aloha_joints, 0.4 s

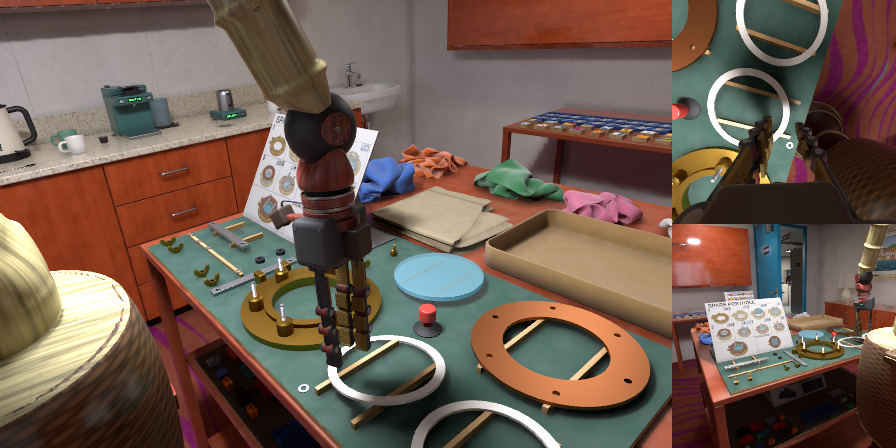R joints 23 2 43 111 -15 26 62, 390 -187 107, -5 -10 -99, -94 -32 8, 36. Torso joints 258. Base. Camera 109 -586 487, 53 75 -40, 79 -61 -8
[0.404, 0.028, 0.749, 1.935, -0.270, 0.445, 1.084, 0.27, 0.258, 0.000, 0.000, 0.000]

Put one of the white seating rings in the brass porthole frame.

[0.393, 0.046, 0.787, 1.910, -0.295, 0.439, 1.278, 0.23, 0.258, 0.000, 0.000, 0.000]
